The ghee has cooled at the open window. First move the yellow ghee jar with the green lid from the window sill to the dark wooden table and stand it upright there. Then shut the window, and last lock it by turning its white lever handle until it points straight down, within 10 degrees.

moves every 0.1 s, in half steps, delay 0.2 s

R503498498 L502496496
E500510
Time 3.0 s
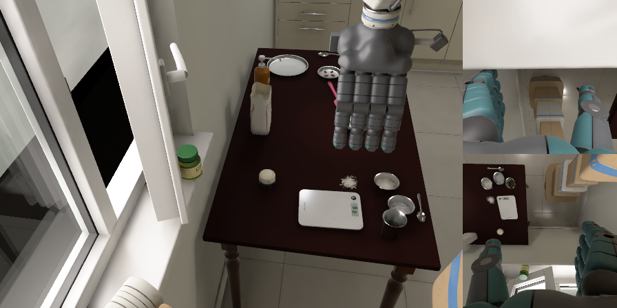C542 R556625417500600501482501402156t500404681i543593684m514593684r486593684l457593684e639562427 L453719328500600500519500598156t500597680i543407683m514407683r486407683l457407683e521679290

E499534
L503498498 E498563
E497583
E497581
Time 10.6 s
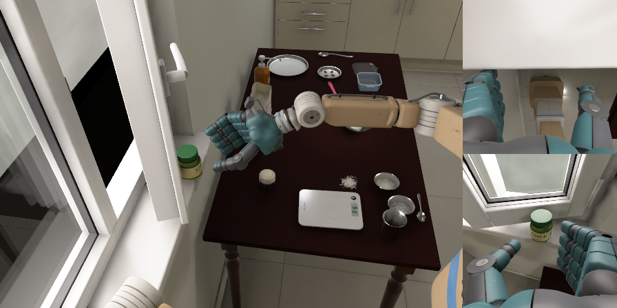C542 R480693464411545495495500600079t500446680i543551684m514551684r486551684l457551684e623669461 L453719328501600500519500598156t500597680i543407683m514407683r486407683l457407683e522679290

R461502500
R452502498
R451504496
R458502492
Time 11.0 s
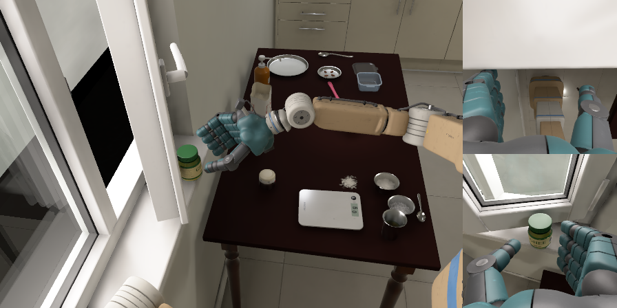C542 R473695465411545495495500600079t500446680i543551684m514551684r486551684l457551684e616675458 L453719328500600500519500598156t500597680i543407683m514407683r486407683l457407683e522679290

R465500492
R472498496
R477498497
R484496496
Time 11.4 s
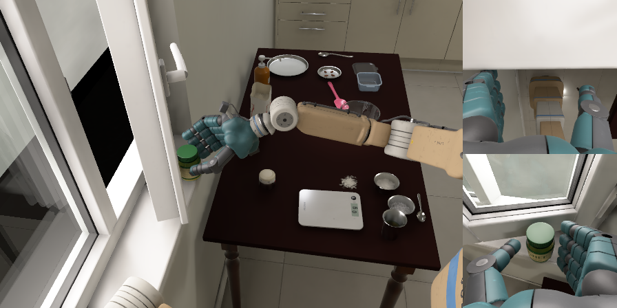C542 R463696464411545495495500600079t500446680i543551684m514551684r486551684l457551684e605682454 L453719328501600500519500598156t500597680i543407683m514407683r486407683l457407683e522679290

R491496496
hold
R501494497
hold
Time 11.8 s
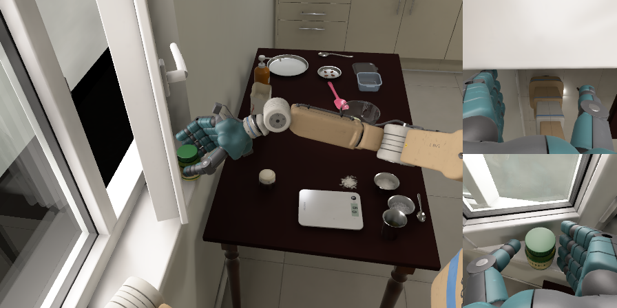C542 R459697464411545495495500600079t500446680i543551684m514551684r486551684l457551684e599683451 L453719328501600500519500598156t500597680i543407683m514407683r486407683l457407683e522679290

hold
Rt500503500i500497500m500497500r500497500l500497500
R503496498t500508500i500492500m500492500r500492500l500492500
Rt500512500i500488500m500488500r500488500l500488500
Rt500512500i500488500m500488500r500488500l500488500
Rt500512500i500489500m500489500r500494500l500489500
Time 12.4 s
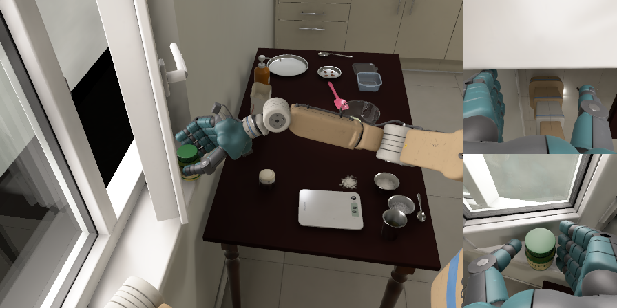C542 R459697464411545495495500600067t500451681i543544684m514544684r486544684l457544684e599683451 L453719328501600500519500598156t500597680i543407683m514407683r486407683l457407683e522679290

Rt500502499i500500499m500500499r500500499l500500499
Rt500509498i500499499m500499499r500499499l500499499
Rt500517495i500496498m500496498r500496498l500496498
Rt500518496i500494499m500494499r500494499l500494499
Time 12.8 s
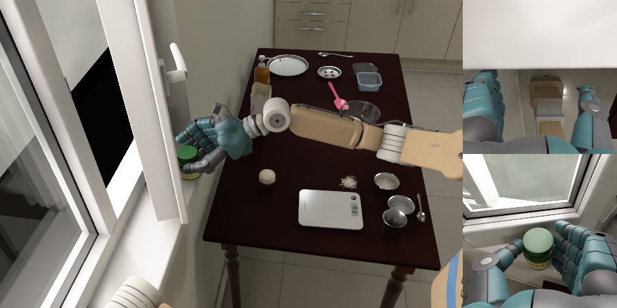C542 R459697464411545495495500600058t500456681i543540684m514540684r486540684l457540684e599683451 L453719328501600500519500598156t500597680i543407683m514407683r486407683l457407683e522679290

R506492499t500520496i500490499m500490499r500490499l500490499
R509488499t500519496
R515480498
R521472497r500490498
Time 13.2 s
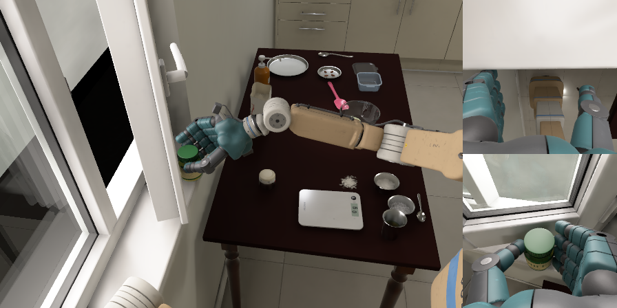C542 R460697464411546495495500600055t500459680i543539683m514539683r486540683l457539683e599683451 L453719328501600500519500598156t500597680i543407683m514407683r486407683l457407683e522679290

R534470499
R547472501
R551478500
R547482498
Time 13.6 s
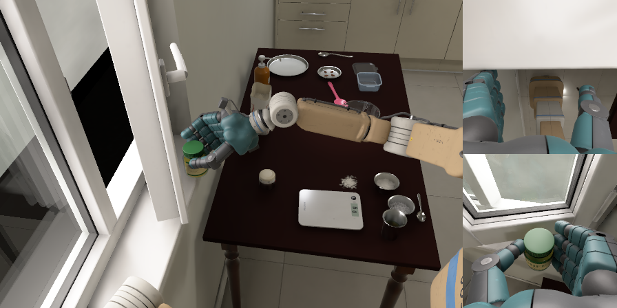C542 R466692464411545496495500600055t500458680i543539684m514539684r486539684l457539684e607678456 L453719328501600500519500598156t500597680i543407683m514407683r486407683l457407683e522679290

R536488498
R523490496
R511492496
hold
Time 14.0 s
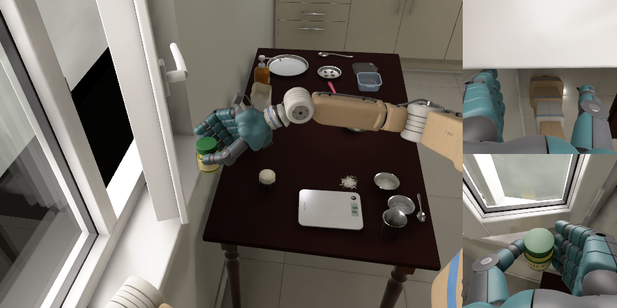C542 R474690465411545496495500600055t500458680i543539684m514539684r486539684l457539684e616672460 L453719328501600500519500598156t500597680i543407683m514407683r486407683l457407683e522679290

R505496497
hold
hold
R513502499500502500500
